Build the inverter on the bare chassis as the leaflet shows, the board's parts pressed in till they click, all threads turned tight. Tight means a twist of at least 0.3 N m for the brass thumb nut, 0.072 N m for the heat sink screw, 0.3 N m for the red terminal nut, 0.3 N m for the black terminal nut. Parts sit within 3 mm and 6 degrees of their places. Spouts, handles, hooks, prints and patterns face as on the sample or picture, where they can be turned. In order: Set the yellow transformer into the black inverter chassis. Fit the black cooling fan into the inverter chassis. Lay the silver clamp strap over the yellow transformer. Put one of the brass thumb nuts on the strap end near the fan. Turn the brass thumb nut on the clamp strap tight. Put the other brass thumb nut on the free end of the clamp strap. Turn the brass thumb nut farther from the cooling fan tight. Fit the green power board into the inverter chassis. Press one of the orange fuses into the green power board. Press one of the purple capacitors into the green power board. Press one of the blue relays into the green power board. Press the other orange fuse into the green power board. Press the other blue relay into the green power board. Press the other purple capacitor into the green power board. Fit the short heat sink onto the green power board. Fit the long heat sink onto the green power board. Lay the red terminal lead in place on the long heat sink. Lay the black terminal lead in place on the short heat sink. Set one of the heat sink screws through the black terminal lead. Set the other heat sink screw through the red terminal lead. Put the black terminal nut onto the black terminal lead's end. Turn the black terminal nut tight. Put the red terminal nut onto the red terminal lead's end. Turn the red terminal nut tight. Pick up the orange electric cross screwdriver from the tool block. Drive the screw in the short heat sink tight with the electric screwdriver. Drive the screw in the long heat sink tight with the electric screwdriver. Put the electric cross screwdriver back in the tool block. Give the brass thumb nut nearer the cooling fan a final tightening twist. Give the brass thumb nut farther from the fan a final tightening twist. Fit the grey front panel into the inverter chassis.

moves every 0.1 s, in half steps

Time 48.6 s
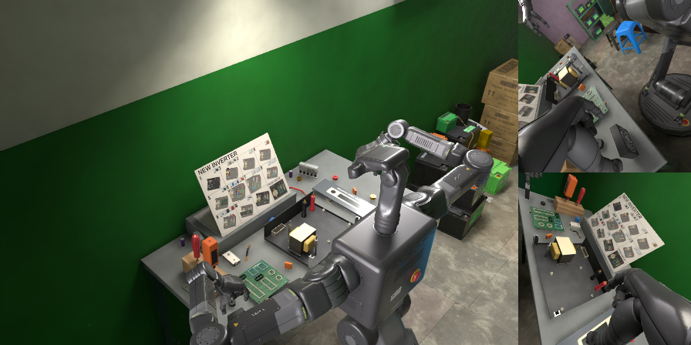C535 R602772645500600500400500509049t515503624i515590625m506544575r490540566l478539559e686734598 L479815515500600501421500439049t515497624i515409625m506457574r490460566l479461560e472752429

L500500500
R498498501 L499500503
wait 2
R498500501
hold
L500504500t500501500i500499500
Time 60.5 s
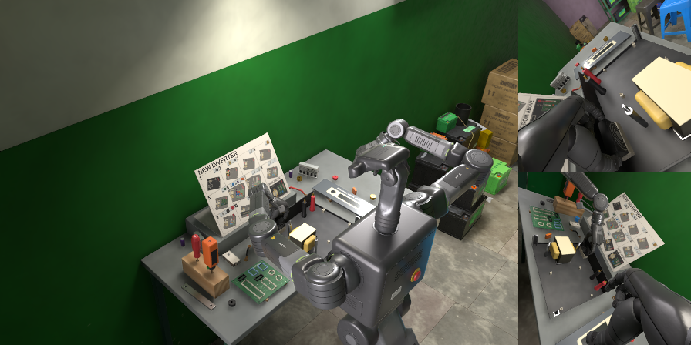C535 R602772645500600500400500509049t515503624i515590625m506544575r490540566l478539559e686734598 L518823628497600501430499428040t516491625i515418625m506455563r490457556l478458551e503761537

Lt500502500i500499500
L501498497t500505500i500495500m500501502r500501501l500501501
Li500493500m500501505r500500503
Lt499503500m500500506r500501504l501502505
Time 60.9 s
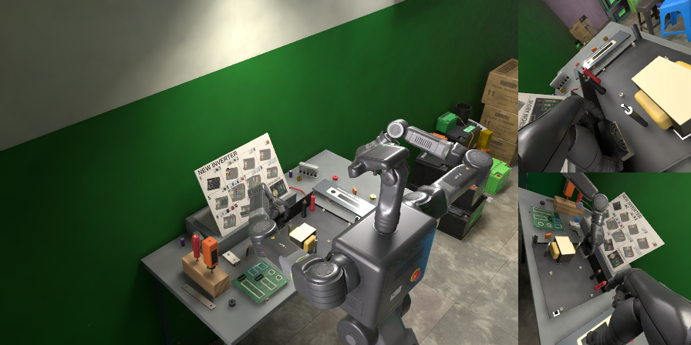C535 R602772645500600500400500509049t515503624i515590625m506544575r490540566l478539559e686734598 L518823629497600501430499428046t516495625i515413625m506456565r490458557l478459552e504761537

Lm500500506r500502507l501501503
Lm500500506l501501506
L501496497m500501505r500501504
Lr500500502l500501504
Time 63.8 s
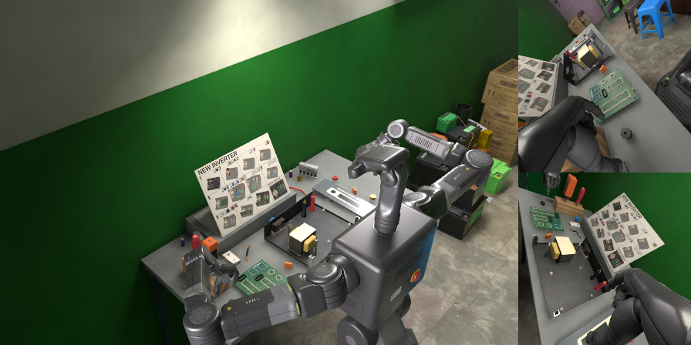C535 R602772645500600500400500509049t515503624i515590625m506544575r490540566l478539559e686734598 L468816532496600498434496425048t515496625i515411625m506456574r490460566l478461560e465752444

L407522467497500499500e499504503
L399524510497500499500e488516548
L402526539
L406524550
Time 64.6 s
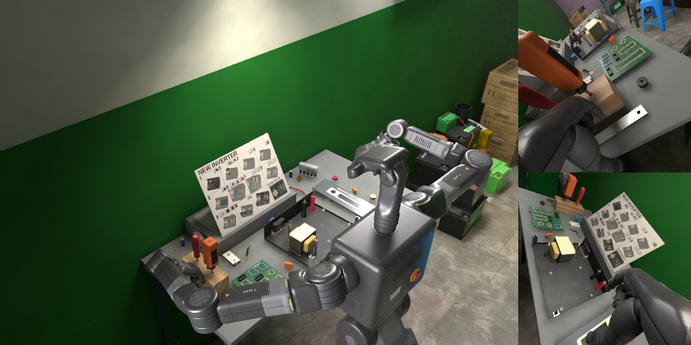C535 R602772645500600500400500509049t515503624i515590625m506544575r490540566l478539559e686734598 L439826539497600496434495425048t515496625i515411625m506456574r490460566l478461560e463758463

hold
hold
L500500500
hold
L500504500t500498500i500504500
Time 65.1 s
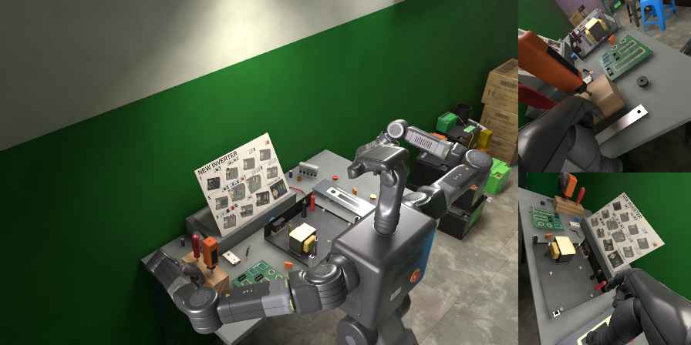C535 R602772645500600500400500509049t515503624i515590625m506544575r490540566l478539559e686734598 L439826539496600496434495425048t515496625i515411625m506456574r490460566l478461560e463758464

L499518498t500493500i500510500
L499532498t500490500i500513500
L499536498t500490500i500512500
L499532498t500491500i500505500
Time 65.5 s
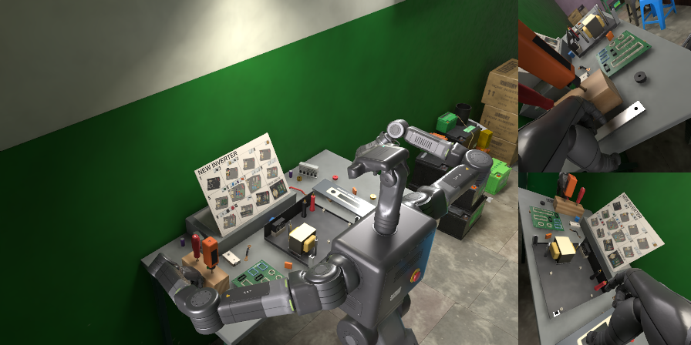C535 R602772645500600500400500509049t515503624i515590625m506544575r490540566l478539559e686734598 L439832539497600496434495425032t515487625i515424625m506456574r490460566l478461560e464761465

L499518498t500491500i500505500
Lt500500499i500504500
Lt501491498i501515497m500500498r500500498l501500498
Lt500497500i500501500m500500501r500500501l501500500
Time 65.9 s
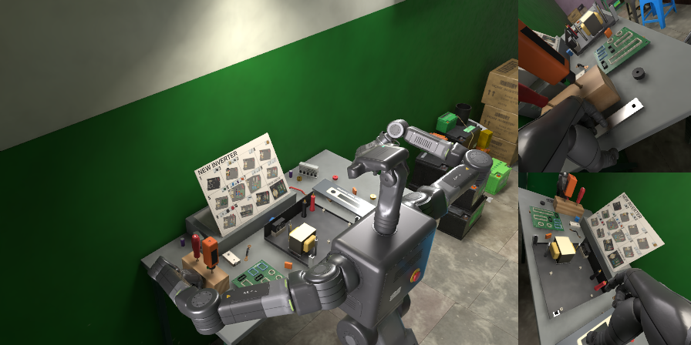C535 R602772645500600500400500509049t515503624i515590625m506544575r490540566l478539559e686734598 L439834539496600496434495425022t515481624i516431625m506457573r490460566l478461559e464763466

Lt500491499i500506499m500500499r500500499l501500500
Lt499501501i499494502m500500501r500500501l500500501
L500500500i499496501m500500501
hold
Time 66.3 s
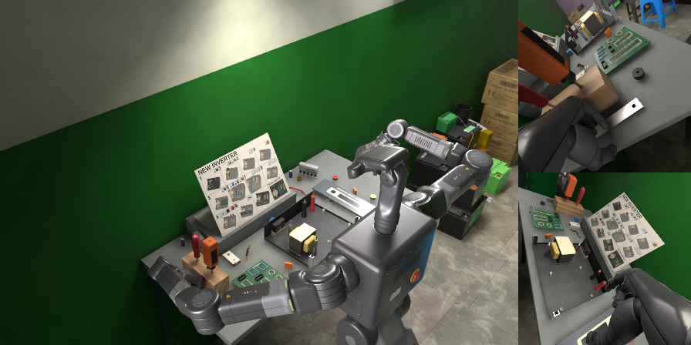C535 R602772645500600500400500509049t515503624i515590625m506544575r490540566l478539559e686734598 L439834540496600496434495425018t515477624i515430626m506457574r490460566l479461559e464763466

Lt500501500
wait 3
L500500500
L500502500
L500504500
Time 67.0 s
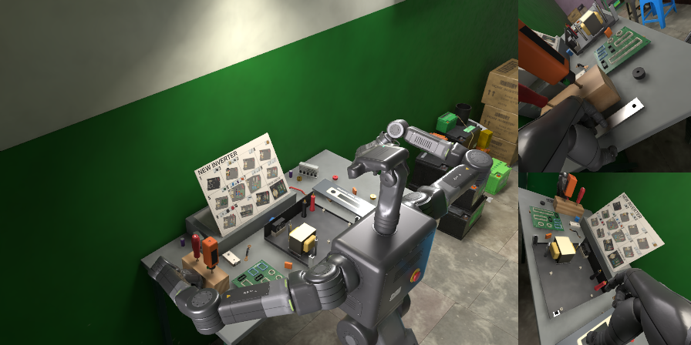C535 R602772645500600500400500509049t515503624i515590625m506544575r490540566l478539559e686734598 L439834540496600496434495425020t515478624i515429626m506457574r490460566l479461560e464763466

L499504498
hold
hold
L501504494
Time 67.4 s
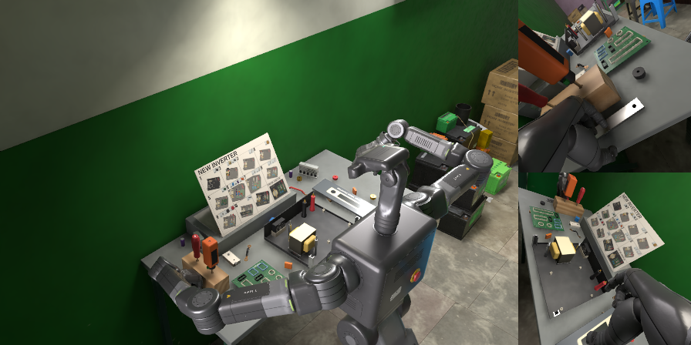C535 R602772645500600500400500509049t515503624i515590625m506544575r490540566l478539559e686734598 L439835540496600497434495425019t515478624i515429626m506457574r490460566l479461560e464763466

L505504490i500499500
L508504483
L511504481
L512504478
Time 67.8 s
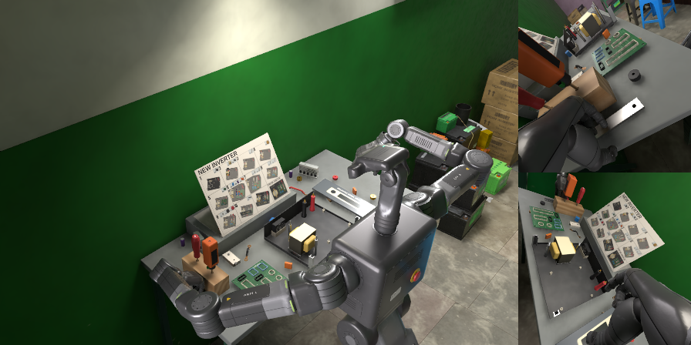C535 R602772645500600500400500509049t515503624i515590625m506544575r490540566l478539559e686734598 L440835538496600497434495425020t515477624i515429625m506457574r490460566l479461560e464763463

L512504478i500499500
L510504479
L511504481
L513504480
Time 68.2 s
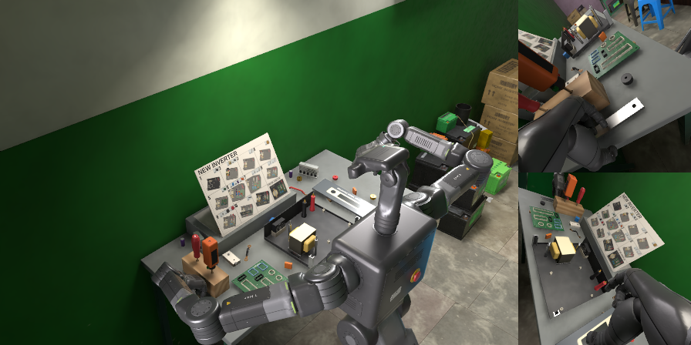C535 R602772645500600500400500509049t515503624i515590625m506544575r490540566l478539559e686734598 L443835533496600497434495425020t515477624i515429625m506457574r490460566l479461560e465762458

L513504480
L511504481i500499500
L510504479497500499500
L511504481
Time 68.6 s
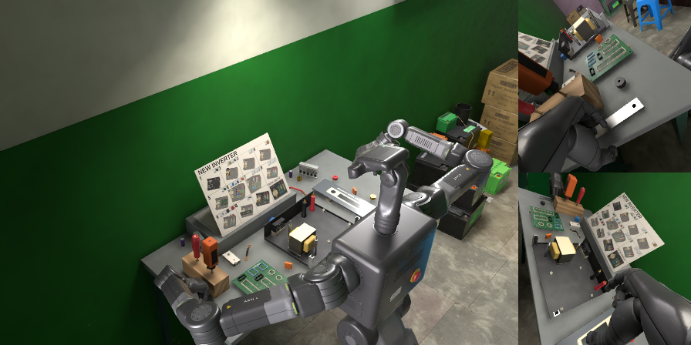C535 R602772645500600500400500509049t515503624i515590625m506544575r490540566l478539559e686734598 L446835530497600496434495425020t515477624i515429625m506457574r490460566l479461560e465762453

L513504480
L511504481
L511504481
L510504482i500499501
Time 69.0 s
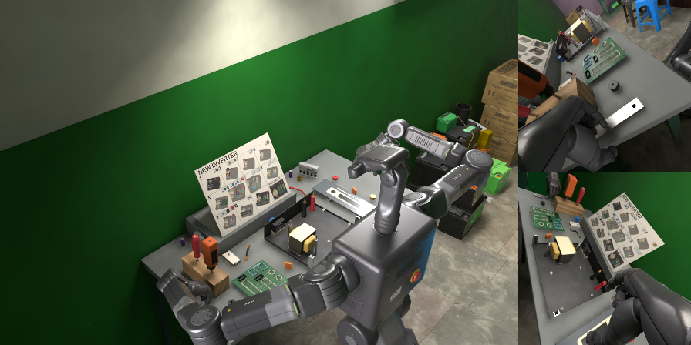C535 R602772645500600500400500509049t515503624i515590625m506544575r490540566l478539559e686734598 L448835527497600496434495425020t515477624i515429625m506457574r490460566l479461560e466761449

hold
hold
hold
L500498500500500500500i500499500
L499486498498500501500
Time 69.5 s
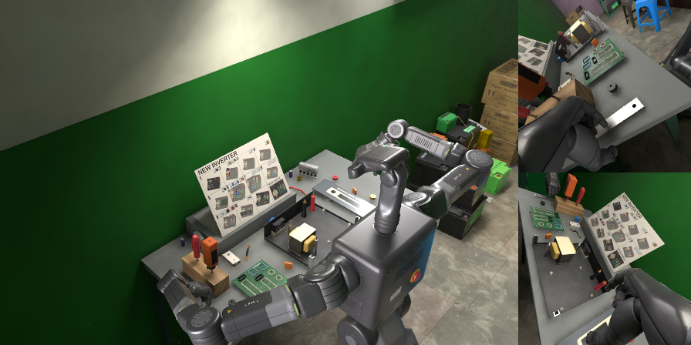C535 R602772645500600500400500509049t515503624i515590625m506544575r490540566l478539559e686734598 L449834526497600496434495425020t515477624i515428626m506457574r490460566l479461560e466760448

L499472498498502501500
L500466500i500501500
L501470502
L500482500
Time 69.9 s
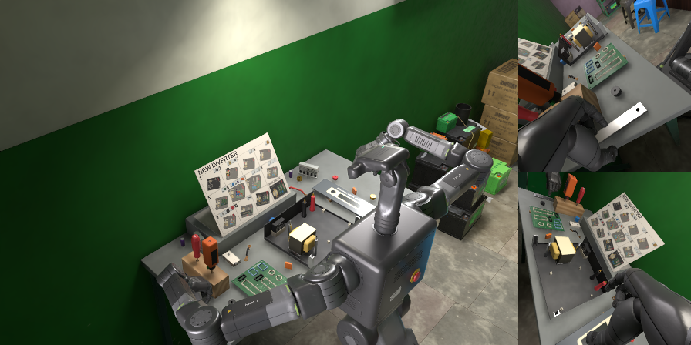C535 R602772645500600500400500509049t515503624i515590625m506544575r490540566l478539559e686734598 L449828526496600496434494425020t515477624i515428626m506457574r490460566l479461560e466758447

hold
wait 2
Lt500501500i500498500
Lt500508501i499490501
Lt500520502i500482501
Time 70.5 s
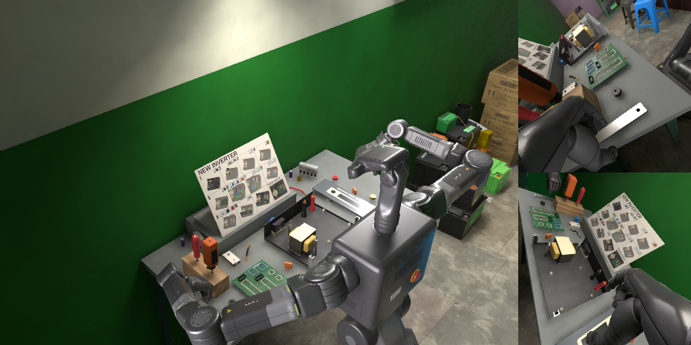C535 R602772645500600500400500509049t515503624i515590625m506544575r490540566l478539559e686734598 L448828526496600496434494425023t515479625i515425626m506457574r490460566l479461560e466758447

Lt501526501i500473499
Lt501525498i501476497
Lt500516497
hold
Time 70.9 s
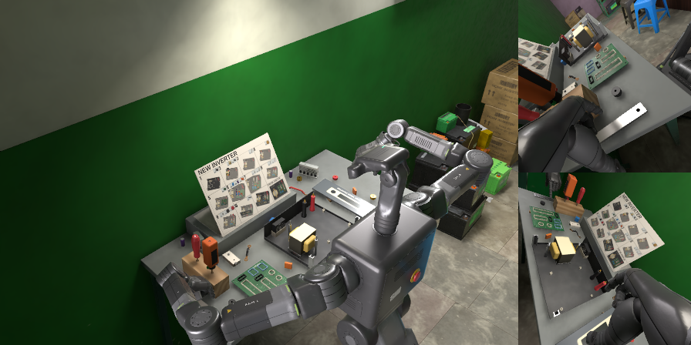C535 R602772645500600500400500509049t515503624i515590625m506544575r490540566l478539559e686734598 L449828526496600496434494425067t515509624i515396624m506457574r490460566l479461560e466758447

hold
hold
L508504509502500496500t500494501i499505501
L516510518504500495500t500489501i499511501
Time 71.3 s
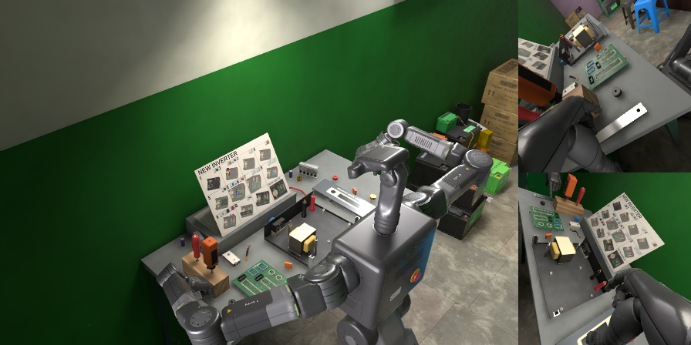C535 R602772645500600500400500509049t515503624i515590625m506544575r490540566l478539559e686734598 L449828526497600496434495425069t515510624i515397625m506457574r490460566l479461560e466758447

L518512521507500496500t500487501i500512501
L514508517505498497500t500489498i500509499
L508504509t500490492i500509490
L504500502502500499500t500488484i500511484
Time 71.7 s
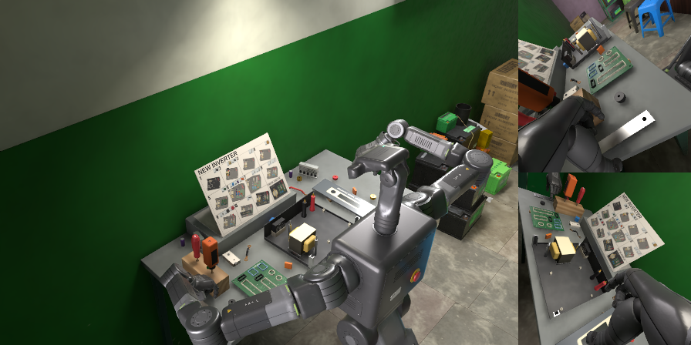C535 R602772645500600500400500509049t515503624i515590625m506544575r490540566l478539559e686734598 L452830530500600499434499425047t515496624i515410625m506457574r490460566l479461560e466760449

Lt500490485i501510484
Lt501490490i502510491
Lt500498498i500500501
Lt500494498i500503499m500500498r500500499l500500499
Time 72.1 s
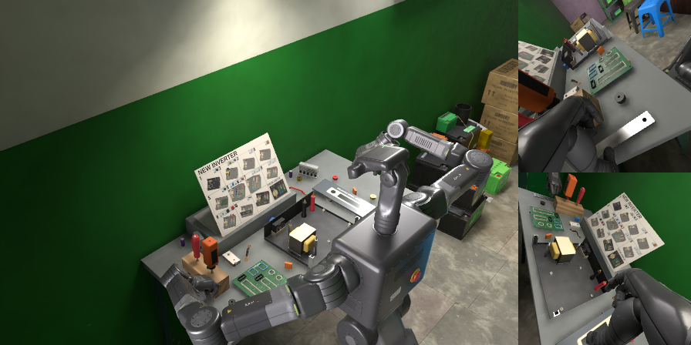C535 R602772645500600500400500509049t515503624i515590625m506544575r490540566l478539559e686734598 L453830530500600500434500425026t516482608i516425609m506457574r490460566l479461560e466760448

Lt500497499i500504499m500499500r500500501l501500500
Li501501498m500500501r500500501
Lt501498499i500503499m500500501r500500501l500500501
Lt501498499i501505498m500500499r500500499l500500499
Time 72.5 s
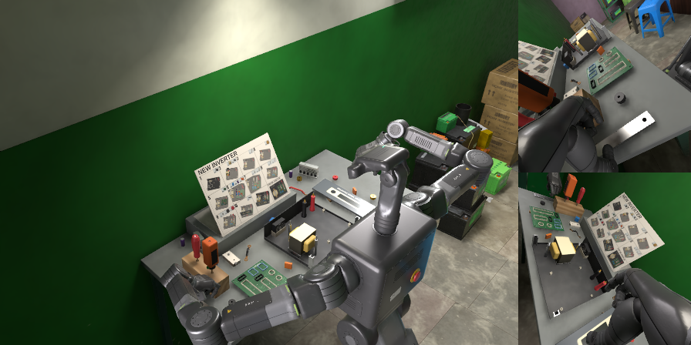C535 R602772645500600500400500509049t515503624i515590625m506544575r490540566l478539559e686734598 L453830530500600500434500425023t516479607i517426608m506456575r490460567l479461560e466760448

Lt500503500i500501500m500500499r500500499l500499500
Lt500501500i500501500l501500500
Lt500495499i501506499m500500499r500500498l500500499
Lt500498500i500500501m500500501r500500501l500500501
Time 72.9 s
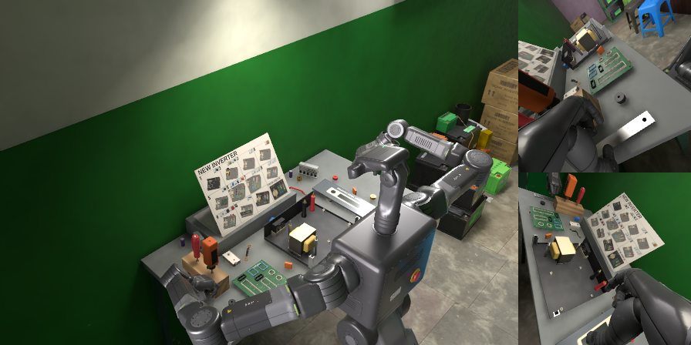C535 R602772645500600500400500509049t515503624i515590625m506544575r490540566l478539559e686734598 L453830530500600500434500425020t516478606i517431607m506456573r490460565l479461559e466760448

Li500498501m500500501r500500501
Ll500500501
Li500499500
hold
hold
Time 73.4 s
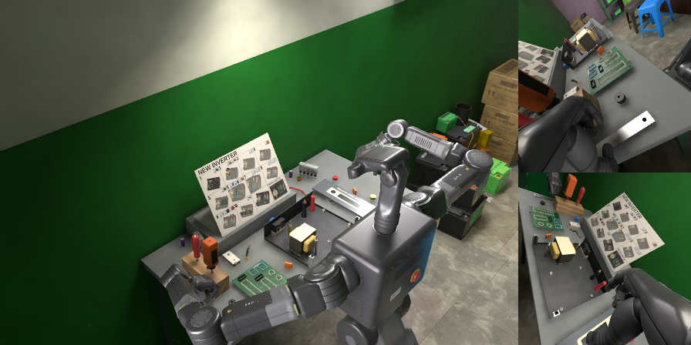C535 R602772645500600500400500509049t515503624i515590625m506544575r490540566l478539559e686734598 L453830530500600500434500425020t516478606i517429608m506456574r490460566l479461560e466760448

L499522498
L499546498
L499552498
L500540500
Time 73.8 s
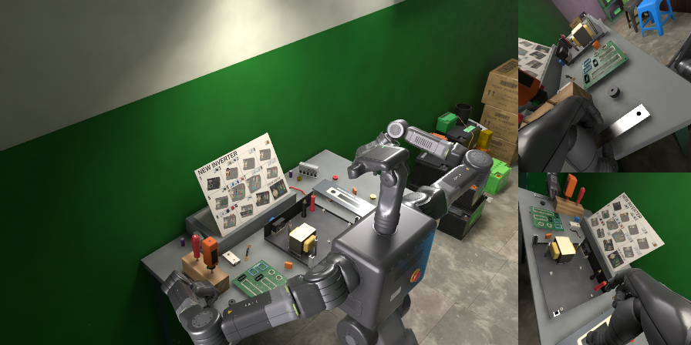C535 R602772645500600500400500509049t515503624i515590625m506544575r490540566l478539559e686734598 L452838530500600500434500425020t516478606i517429608m506456574r490460566l479461560e466764450

L500522500
hold
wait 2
L499500498
L499504498
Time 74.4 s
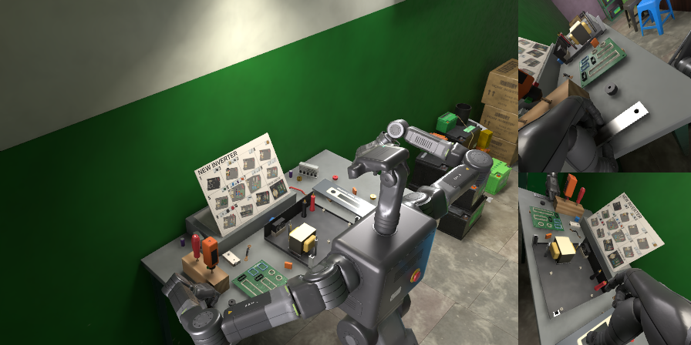C535 R602772645500600500400500509049t515503624i515590625m506544575r490540566l478539559e686734598 L452841530500600500434500425020t516478606i517429608m506456574r490460566l479461560e467765451

L500508500
L500508500
L500506500e498496504
L499498498
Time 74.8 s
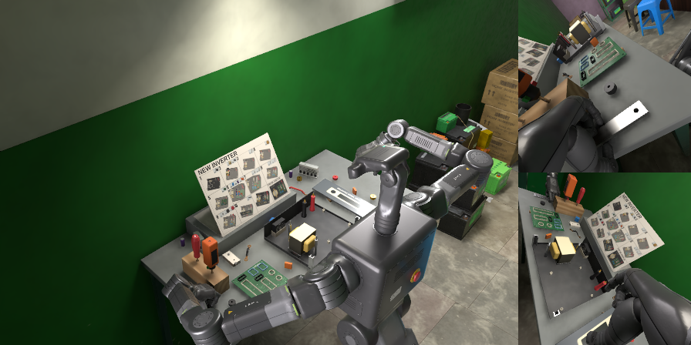C535 R602772645500600500400500509049t515503624i515590625m506544575r490540566l478539559e686734598 L453842530500600500434500425019t516478606i517430607m506456574r490460566l479461560e467765451

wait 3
Li499499500
hold
Lt501495500i500505500
Li501505500
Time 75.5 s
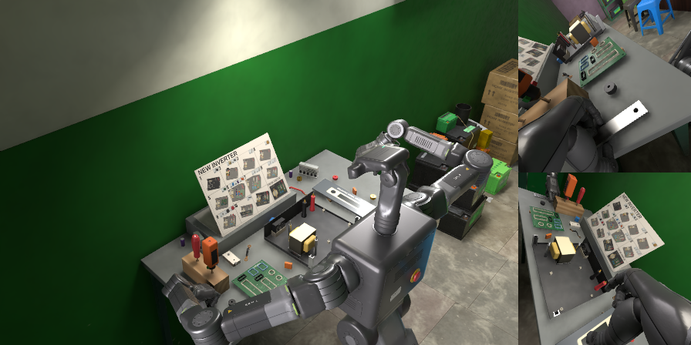C535 R602772645500600500400500509049t515503624i515590625m506544575r490540566l478539559e686734598 L453842530500600500434500425020t516478606i517429607m506456574r490460566l479461560e466765451

hold
Lt500498500i500505500
Li500505500
Lt500498500
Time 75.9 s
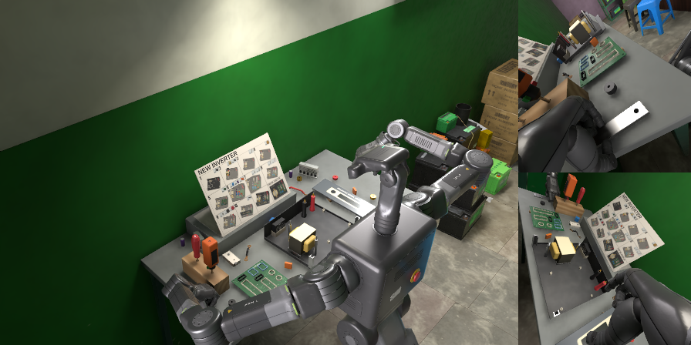C535 R602772645500600500400500509049t515503624i515590625m506544575r490540566l478539559e686734598 L453842530500600500434500425012t517473606i518436608m506456574r490460566l479461560e466765451

Lt500499499i500502499r500500499
Lt501493497i501507496m500500497r500500497l500500497
L499502498t501487494i502512493l501500497
Lt502486494i503513493m500500497r500500497
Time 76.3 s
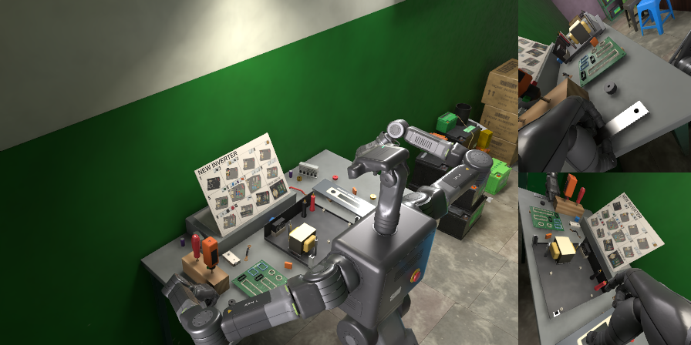C535 R602772645500600500400500509049t515503624i515590625m506544575r490540566l478539559e686734598 L452842530500600500434500425010t517472606i518437607m506456572r490460564l479461558e467765451

L500502500t502485494i503515493m500500497r500500497l501499497
Lm500500497r500500497
Li502516492m500500497r500500497l500500498
Lt501485493m500500497r500500497l500500498
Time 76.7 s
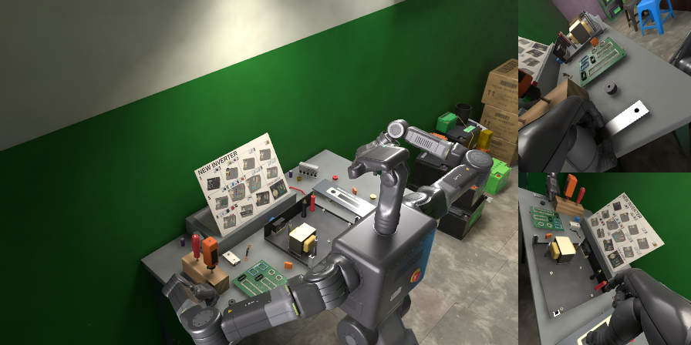C535 R602772645500600500400500509049t515503624i515590625m506544575r490540566l478539559e686734598 L453842530500600500434500425010t518471606i518437608m506456568r490460560l479460555e466765451

hold
Lm500500497r500499497l500499498
hold
L499488498m500500497l500499498
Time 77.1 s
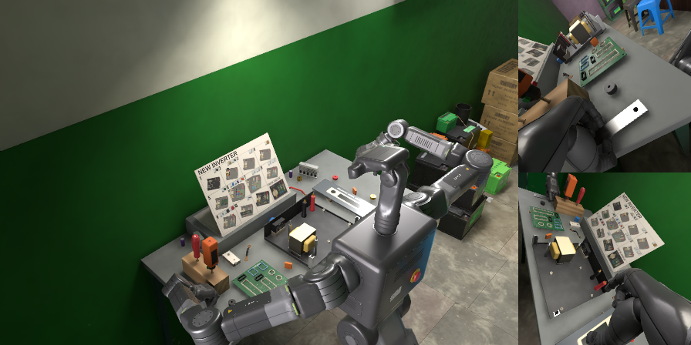C535 R602772645500600500400500509049t515503624i515590625m506544575r490540566l478539559e686734598 L453841530500600500434500425010t518471607i518437608m506456565r490459557l479459552e466765451

L499466498m500499498r499499499
L500436500
L502408499
L519398500t500485492r500498499l500499500
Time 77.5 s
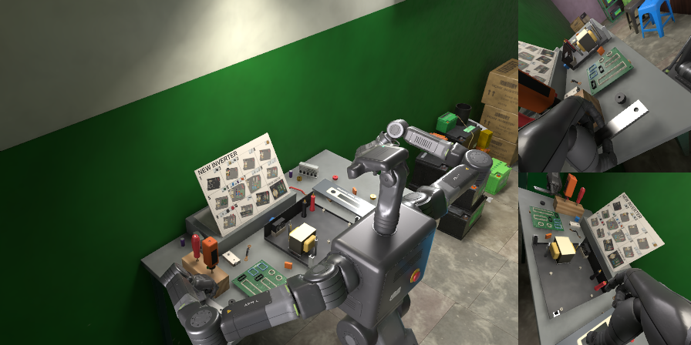C535 R602772645500600500400500509049t515503624i515590625m506544575r490540566l478539559e686734598 L453827530500600500434500425010t518471607i518437608m506455563r490459556l478459551e466760448

L547408503
L577434505e504472469
L597466507e504480476
L607486512e503490486
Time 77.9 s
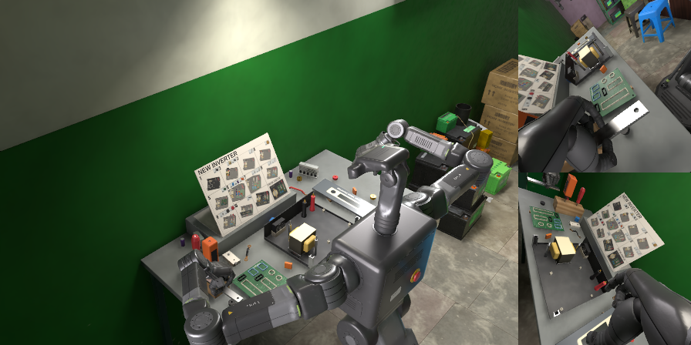C535 R602772645500600500400500509049t515503624i515590625m506544575r490540566l478539559e686734598 L470815531499600500434499425010t518471607i518437608m506455563r490457556l478458551e466754442

L611492517e500498500
L609492525501502497500
L604490536
L602490544
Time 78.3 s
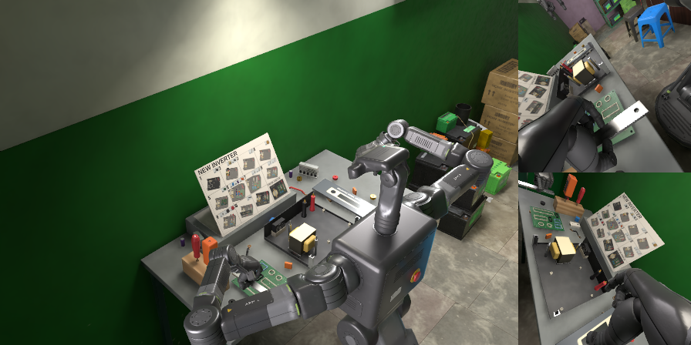C535 R602772645500600500400500509049t515503624i515590625m506544575r490540566l478539559e686734598 L494814538500600500433500426010t518471607i518437608m506455563r490457556l478458551e466755445

L597490552
L593490559e487516580
L588490567e491514596
L583490570500502500500
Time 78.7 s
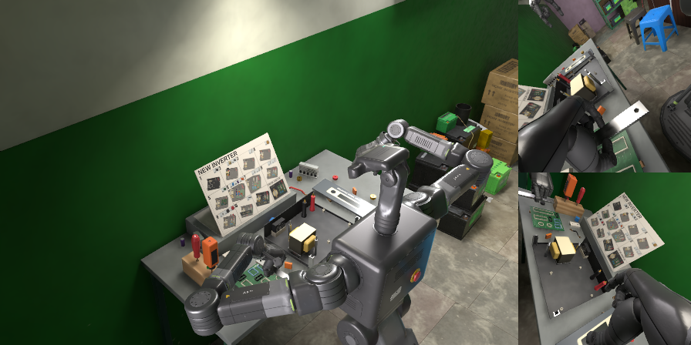C535 R602772645500600500400500509049t515503624i515590625m506544575r490540566l478539559e686734598 L512812549500600500433500426010t518471607i518437608m506455563r490457556l478458551e463759462

L577490576
L572490582
L567488586
L560488590e529504612
